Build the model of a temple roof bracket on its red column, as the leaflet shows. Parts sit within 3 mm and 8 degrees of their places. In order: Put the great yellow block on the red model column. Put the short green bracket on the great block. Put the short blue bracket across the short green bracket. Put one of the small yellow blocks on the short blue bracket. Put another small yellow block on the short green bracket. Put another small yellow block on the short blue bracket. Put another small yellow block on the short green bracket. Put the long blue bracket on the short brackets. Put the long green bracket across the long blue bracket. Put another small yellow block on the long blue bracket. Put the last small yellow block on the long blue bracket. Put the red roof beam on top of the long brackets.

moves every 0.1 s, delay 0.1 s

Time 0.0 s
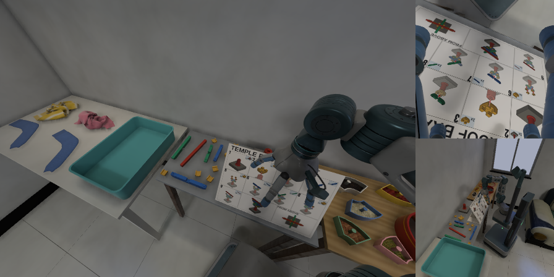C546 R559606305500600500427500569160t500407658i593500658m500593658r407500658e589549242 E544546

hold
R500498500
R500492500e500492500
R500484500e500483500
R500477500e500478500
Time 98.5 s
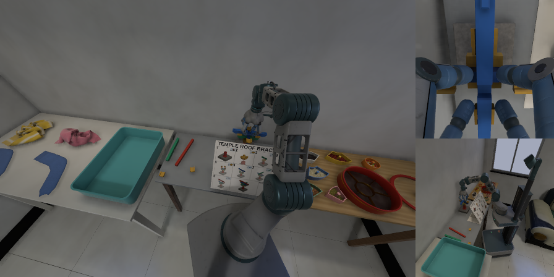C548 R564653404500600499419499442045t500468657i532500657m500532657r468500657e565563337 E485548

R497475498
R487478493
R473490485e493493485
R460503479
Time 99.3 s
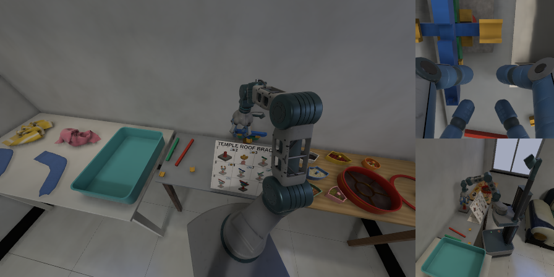C548 R543647394500600499418500442045t500468657i532500657m500532657r468500657e558557328 E485548

R446519502
R448519506500503501500
R451517508500509501500
R455516508500514500500
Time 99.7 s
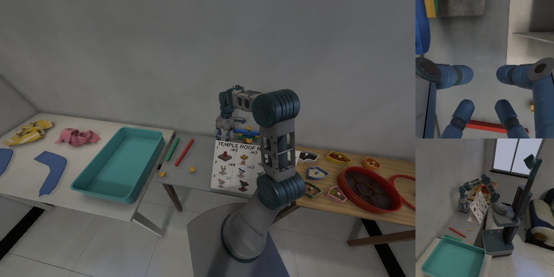C548 R521655394500600499417500444045t500468657i532500657m500532657r468500657e547560334 E485548

R459514509501517500500
R463513509501519500500e478513513
R466512509500520500500
R468512508500520501500
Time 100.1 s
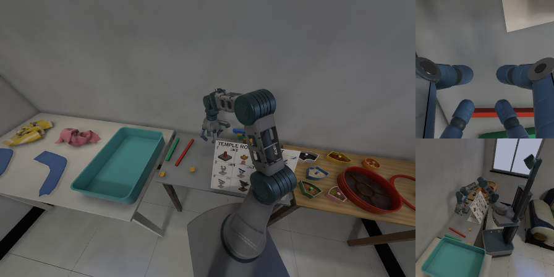C548 R503662397500600499406500465045t500468657i532500657m500532657r468500657e535565342 E485548

R468511509501520501500
R469511508501519500500
R470511508500519500500
R471511508500520500500
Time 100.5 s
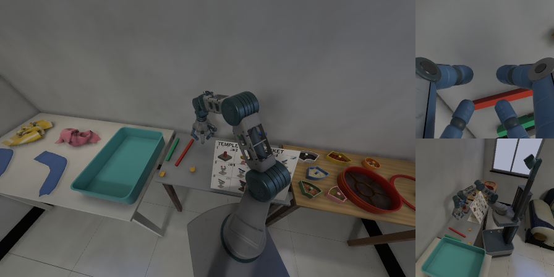C548 R489667401500600500400500494045t500468657i532500657m500532657r468500657e525570347 E485548

R471510508500520500500
R471510508501519500500
R470510508501519501500
R470510508501519501500
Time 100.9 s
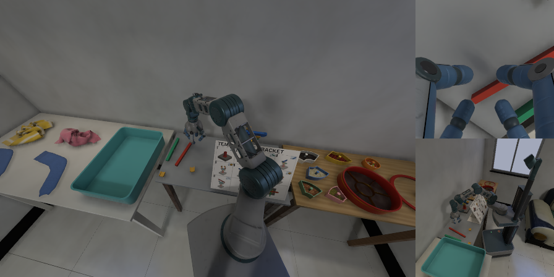C548 R476671404500600499403501523045t500468657i532500657m500532657r468500657e515575352 E485548

R470510508500520500500
R470511508500520500500
R469511508501519500500
R468511509501519500500
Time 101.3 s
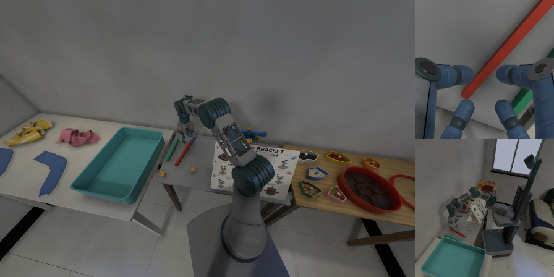C548 R464676407500600499414501550045t500468657i532500657m500532657r468500657e505582356 E485548

R467512509501519500500
R466515509501519500500
R464517510501520501500
R468519509500517501500
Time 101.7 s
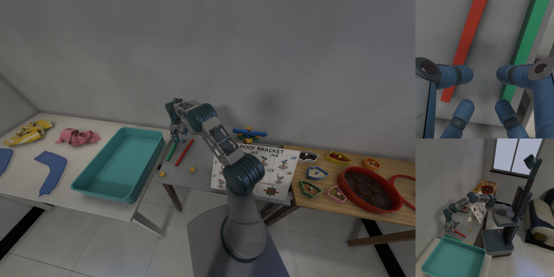C548 R449681411501600500431501573045t500468657i532500657m500532657r468500657e492591359 E485548

R477520506500511500500
R487516503501506500500
R495508502
R499502501
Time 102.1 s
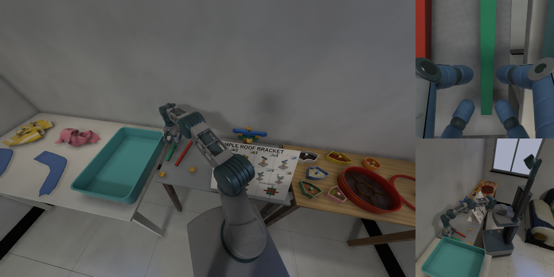C548 R439689413500600499446501584045t500468657i532500657m500532657r468500657e483602361 E485548

hold
R500500500
hold
hold
R500505499
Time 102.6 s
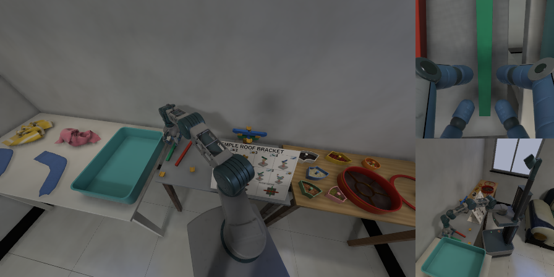C548 R439689414500600500446500584045t500468657i532500657m500532657r468500657e482602361 E485548

R500511498
R500515499e501510500
R500514499e501512501
R500510500e501508500
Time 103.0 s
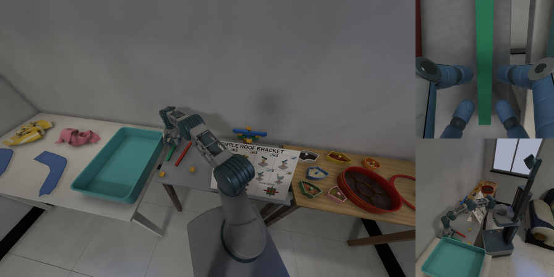C548 R439694413500600500446500584045t500468657i532500657m500532657r468500657e482605361 E485548

Re500502500
hold
hold
hold
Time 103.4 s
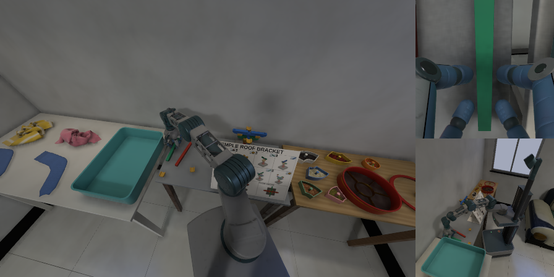C548 R439696413500600500446500584045t500468657i532500657m500532657r468500657e482607361 E485548

Rt500504500i495500500m500495500r505500500
Rt500510500i489500500m500489500r511500500
Rt500510500i489500500m500489500r511500500
Rt500505501i495500500m500495500r505500500
Rt500502499i495500498m500495498r505500498
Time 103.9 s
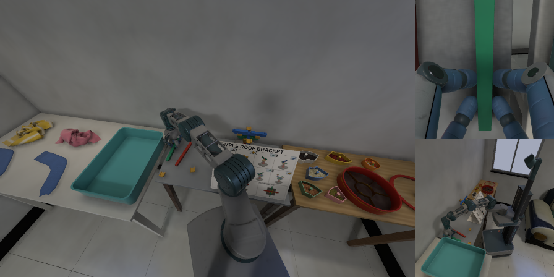C548 R439696413500600500446500584029t500476657i524500658m500524658r476500658e482607361 E485548

Rt500506496i488500494m500488494r512500494
Rt500510494i483500491m500482491r517500491
Rm500484492
hold
hold
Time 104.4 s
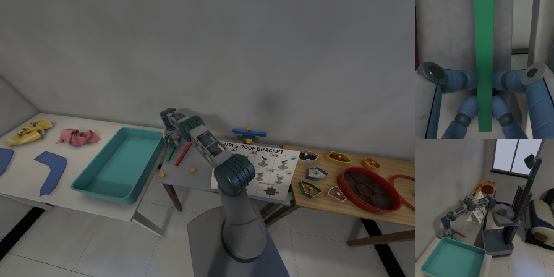C548 R439696413500600500446500584026t500477656i522500656m500522656r478500656e482607361 E485548

R500499500
R500493500i486500493
R502486500
R511478500
R522472499
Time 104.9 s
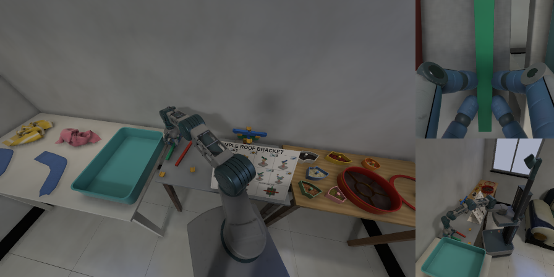C548 R439692413500600500446500584026t500477656i522500656m500522656r478500656e483605361 E485548

R535469500
R544471500499499500500
R549473499
R550475499
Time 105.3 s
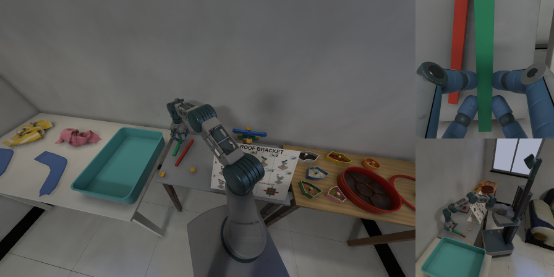C548 R455680414500600500445500584026t500477656i522500656m500522656r478500656e494591360 E485548

R550476499
R550476499e538479492
R550476499499499500500
R551476500
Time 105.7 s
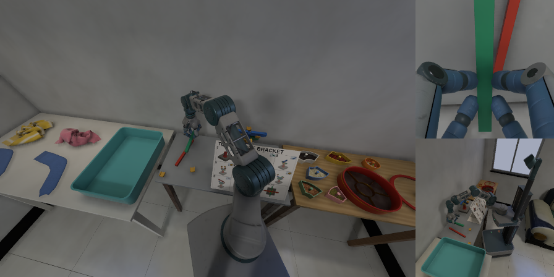C548 R476669413500600500445500584026t500477656i522500656m500522656r478500656e511579357 E485548

R550476500
R550477500
R550476499
R550476499
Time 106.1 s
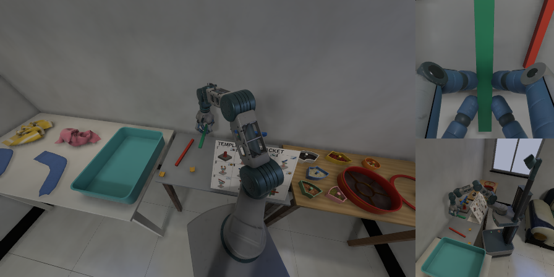C548 R497659414499600500445500583026t500477656i522500656m500522656r478500656e526571353 E485548

R550476500500499499500
R550477500
R549476499
R549476499
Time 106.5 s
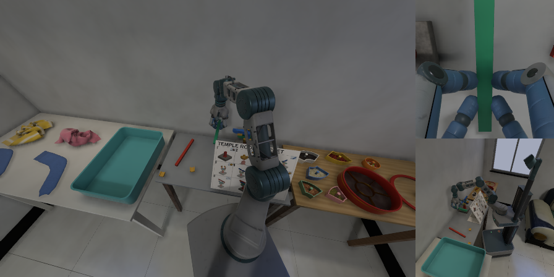C548 R519649414500600500444500583026t500477656i522500656m500522656r478500656e538565348 E485548

R550476500
R550477500499499500500e526497492
R550477500e525499493
R550478499e523499494
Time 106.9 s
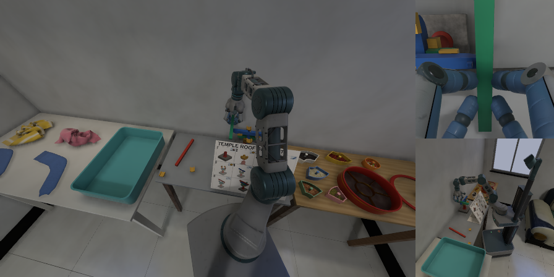C548 R540639414500600500443500582026t500477656i522500656m500522656r478500656e550562344 E485548

R550482500
R549490500
R540508500
R529523499
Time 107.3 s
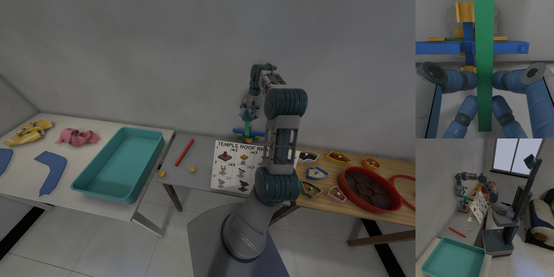C548 R561633414499600500443500582026t500477656i522500656m500522656r478500656e559562342 E485548

R515528500
R505525500t500507497
R500515500501499499500
R500505500
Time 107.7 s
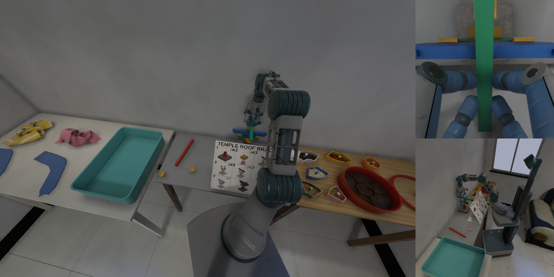C548 R567644414500600499443500582026t500477656i522500656m500522656r478500656e563564344 E485548

R500500500500500500500
hold
hold
hold
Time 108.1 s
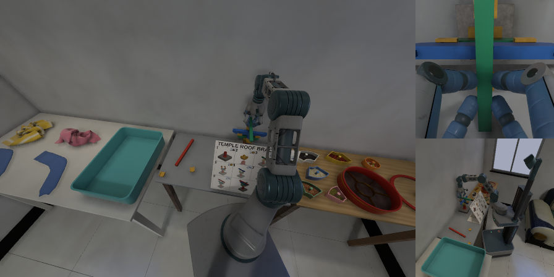C548 R567645414500600500442500582026t500477656i522500656m500522656r478500656e563564344 E485548

R500502500
R500504502501501501500
R500506502
R500506500
R500507499
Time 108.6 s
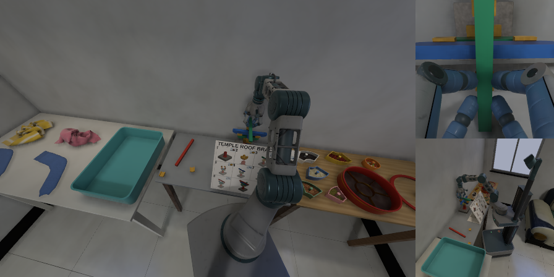C548 R567646415499600501443499582026t500477656i522500656m500522656r478500656e563565344 E485548

R499508500
R500509500
R500509500
R500508500500499500500
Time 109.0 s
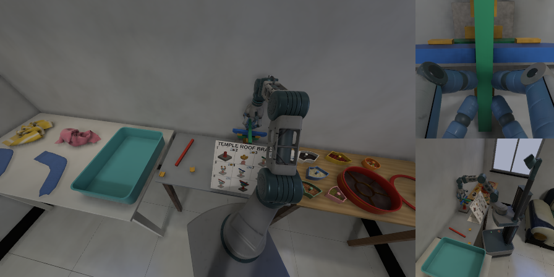C548 R566650415499600501443499582026t500477656i522500656m500522656r478500656e563565345 E485548

R500508500
R500505500
R500502500
hold
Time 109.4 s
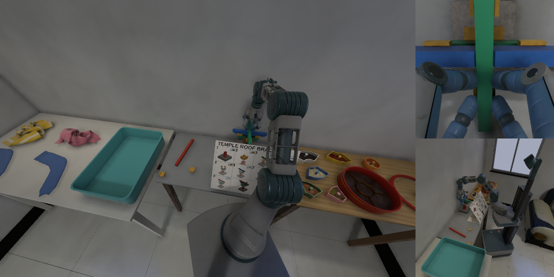C548 R567653415499600501442499582026t500477656i522500656m500522656r478500656e564566345 E485548

hold
Rt500504499i493500497m500492497r507500497
R500500499t500499500i501500500m500499500r501500500
Rt500498500i502500500m500502500r498500500
Rt500496500i504500500m500504500r496500500
Rt500494500i507500500m500507500r493500500
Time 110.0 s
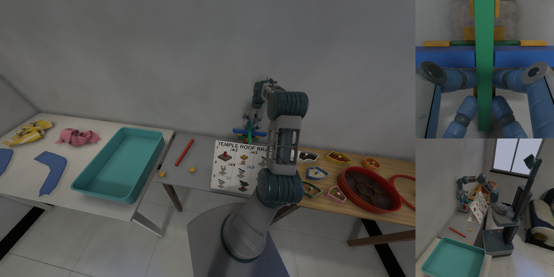C548 R567653415499600501442499582030t500475656i524500657m500524657r476500657e564566345 E485548

Rt500492501i508500500m500508500r492500500
Rt500495501
Ri503500500m500503500r497500500
Ri501500501r499500501
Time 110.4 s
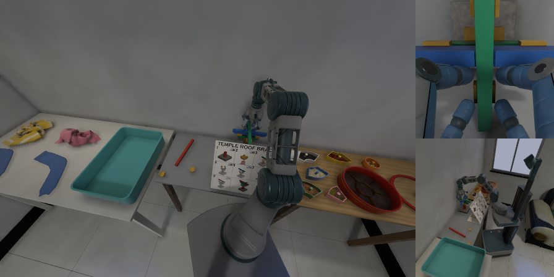C548 R567653415499600501442499582044t500468657i532500657m500532657r468500657e564566345 E485548

Rm500499500r501500500
R500497500t500504499i493500498m500492498r508500498
R500490500t500509497i486500495m500485495r515500495
R499479500t500509497i485500495m500485495r515500495
R498466500t500496502i505500502m500506502r494500502
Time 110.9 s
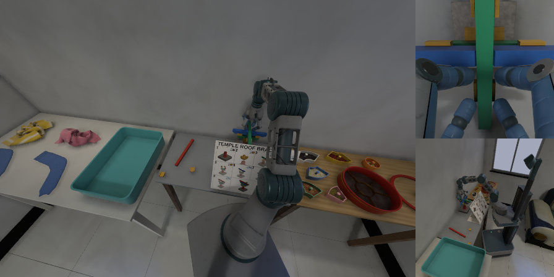C548 R567651415499600501442499582035t500472656i527500656m500526655r474500656e563566345 E485548

R494457499
R486455496
R476466492499501500500e490492490
R464484489e487493489
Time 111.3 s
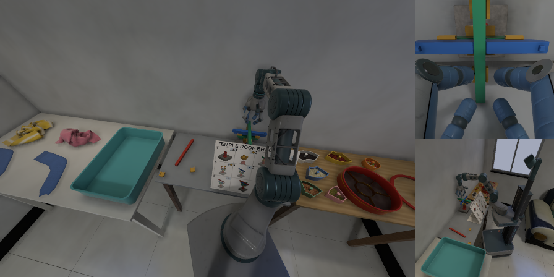C548 R564635414499600501442499582042t500469658i530500657m500530657r470500657e561562341 E485548

R457504487e485493489
R453518486500501500500e484494492
R453526485
R454528485500501500500
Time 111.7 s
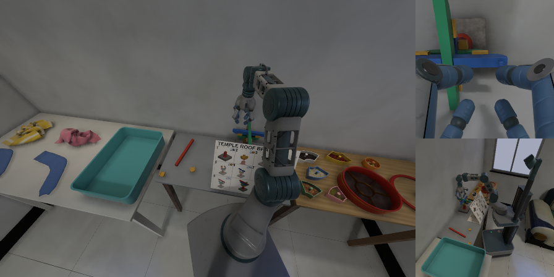C548 R547634408499600501444499583045t500468658i532500657m500532657r468500657e555559337 E485548

R453528486
R453528486500501500500
R454528485
R453527485
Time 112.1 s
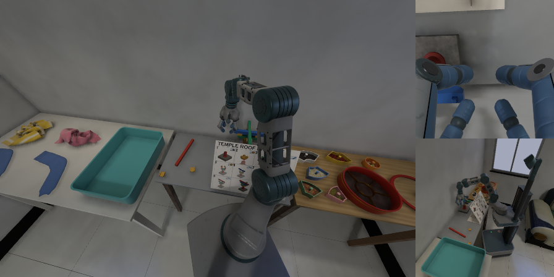C548 R527646402500600501445500583045t500468658i532500657m500532657r468500657e547558336 E485548

R453527485500501501500
R454528484
R455528482500501500500
R456528481
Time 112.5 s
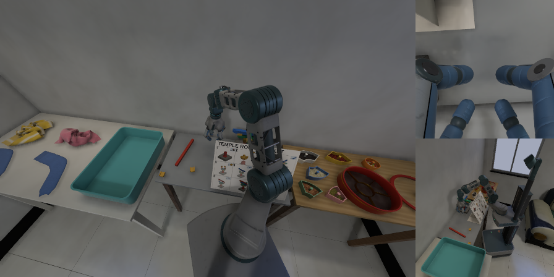C548 R507658395500600500446500584045t500468658i532500657m500532657r468500657e537559338 E485548

R457528479500501500500e474510504
R459528475
R463527470500501501500
R467527464
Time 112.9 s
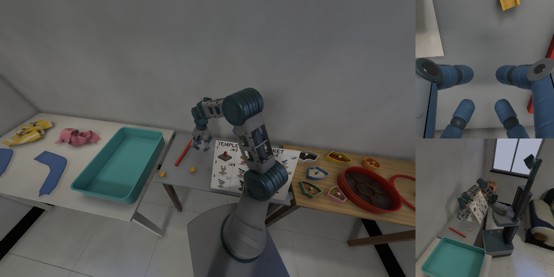C548 R489671386501600500447500585045t500468658i532500657m500532657r468500657e525563340 E485548

R473526460
R480525458
R486524464500501500500
R491523476
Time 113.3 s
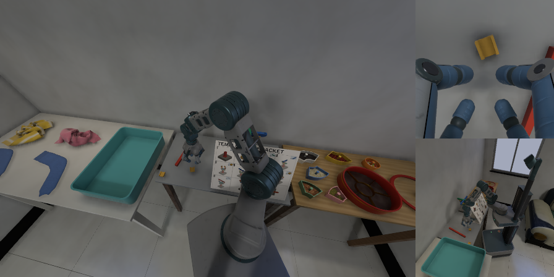C548 R477682369500600500448500585045t500468658i532500657m500532657r468500657e515565336 E485548

R495517488
R499509496
hold
hold
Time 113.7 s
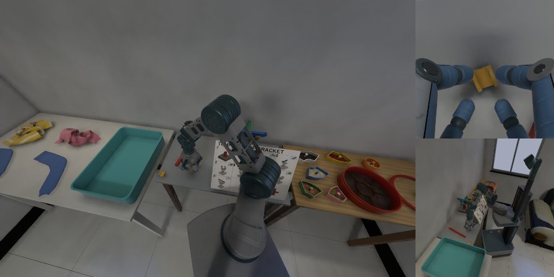C548 R475689362501600500449500586045t500468658i532500657m500532657r468500657e510567336 E485548

hold
R500504500
R500508500499500501500
R500512500
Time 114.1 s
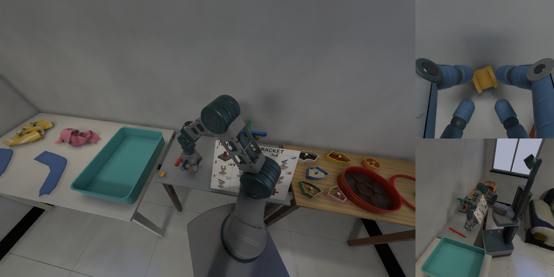C548 R475691362500600500449500586045t500468658i532500657m500532657r468500657e510567336 E485548

R500515500
R500515499
R500512500
R500506500
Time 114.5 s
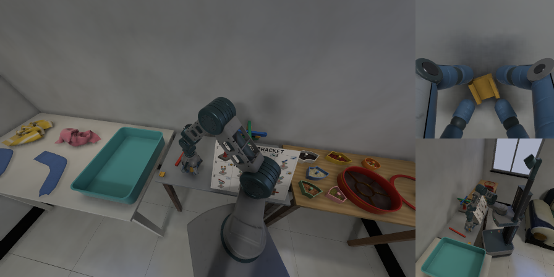C548 R475697362500600499449500586045t500468658i532500657m500532657r468500657e508571338 E485548

R500502500
hold
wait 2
Rt500513500i488500500m500488500r512500500
hold
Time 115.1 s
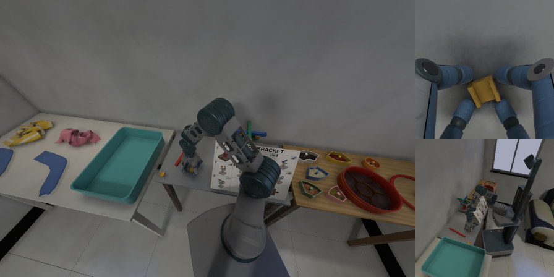C548 R475698362499600499449500586045t500468658i532500657m500532657r468500657e507572339 E485548

Rt500509499i491500500m500491500r509500500
Rt500505497i493500497m500493497r507500497
Rt500508495i488500493m500487493r512500493
Rt500512494i482500490m500481490r518500490
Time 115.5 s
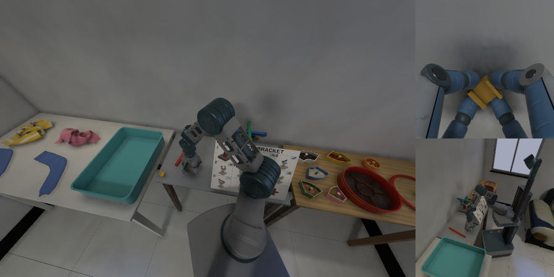C548 R475698362499600499449500586027t500478657i523500658m500524658r477500658e507572339 E485548

hold
Ri484500492r517500492
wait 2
R500497500
R500491500
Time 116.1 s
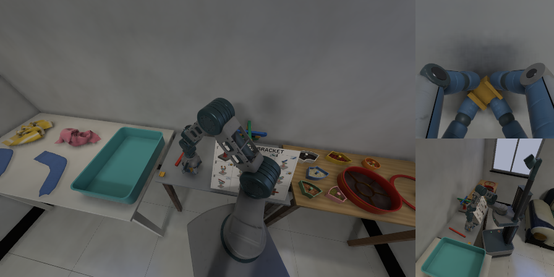C548 R475697362500600499449500586025t500479657i522500657m500523657r478500657e507572339 E485548

R501481501e513491492
R503470505
R509463512
R514461522
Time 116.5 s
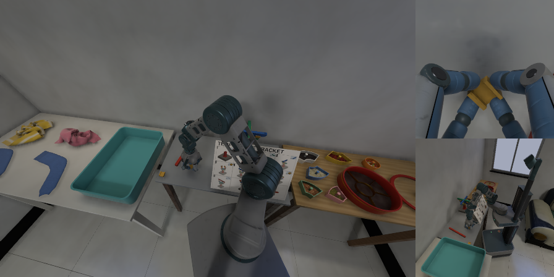C548 R476688364499600500449500586025t500479657i522500657m500523657r478500657e512568336 E485548

R520464531
R524469537
R526473539
R527475539500498499500
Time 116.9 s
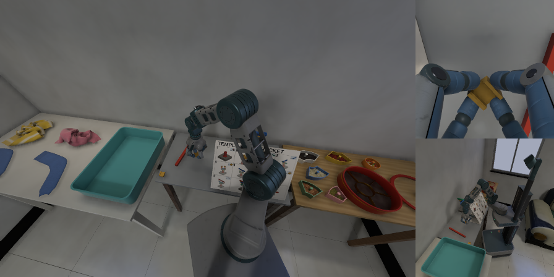C548 R484673377499600499449500586025t500479657i522500657m500523657r478500657e522562336 E485548

R529477537500494499500
R530479534500488500500
R531480529501483500500
R530480523501481500500
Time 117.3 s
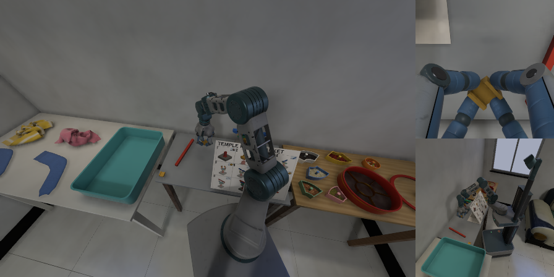C548 R497663392499600499438500578025t500479657i522500657m500523657r478500657e530562340 E485548

R529481519500481500500
R530483517500482499500
R530484514501482499500
R530483511501482500500
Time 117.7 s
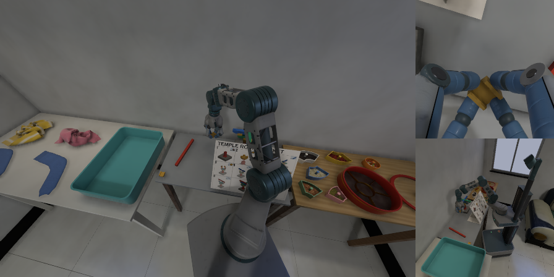C548 R509655400500600499419500558025t500479657i522500657m500523657r478500657e537561341 E485548

R532483509500482500500
R533484508500481499500
R534484507500481499500
R536483507500482500500
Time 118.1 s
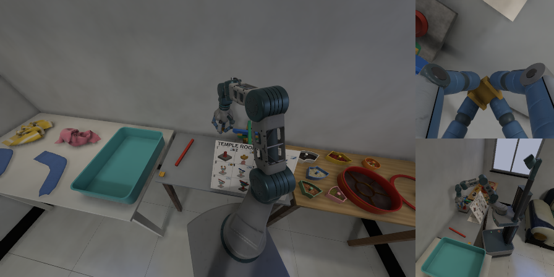C548 R523648404500600500406500534025t500479657i522500657m500523657r478500657e544560340 E485548

R537485507500483500500
R537487507500484500500
R530494505500488500500
R520504504500494499500e511506501
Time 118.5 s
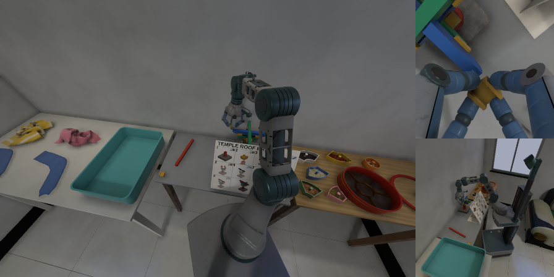C548 R538642408499600500401499510025t500479657i522500657m500523657r478500657e551560339 E485548

R509509502500497499500e505505502
R502506501
R499502500
hold
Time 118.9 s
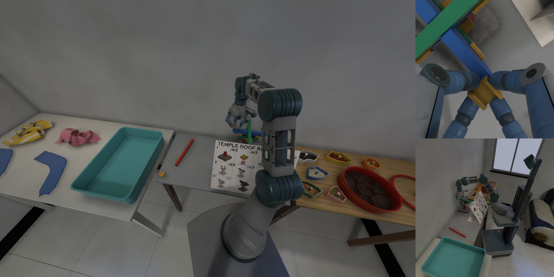C548 R542645409500600500400500506025t500479657i522500657m500523657r478500657e554561340 E485548

hold
Rt500510495m500481490
hold
hold
R501502500500501502500
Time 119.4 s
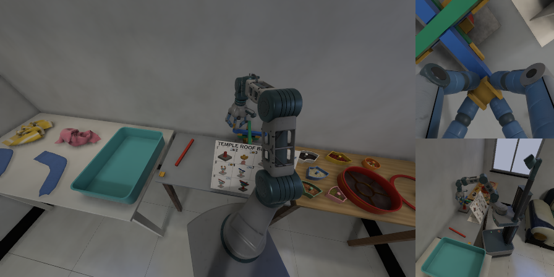C548 R542645408500600500400500506025t500479656i522500657m500522657r478500657e554561340 E485548

R501505499500501503500
R501507499500501502500
R500507500
R499506500
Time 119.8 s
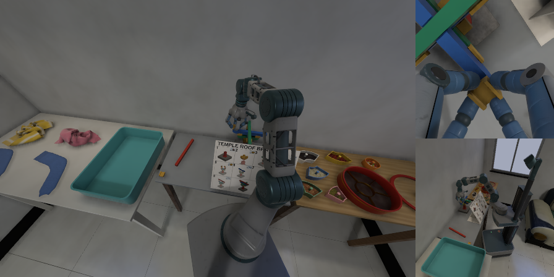C548 R542647408497600500400498507025t500479656i522500657m500522657r478500657e555562340 E485548

R500504500
R500502500500499500500
R500501500
R500501500
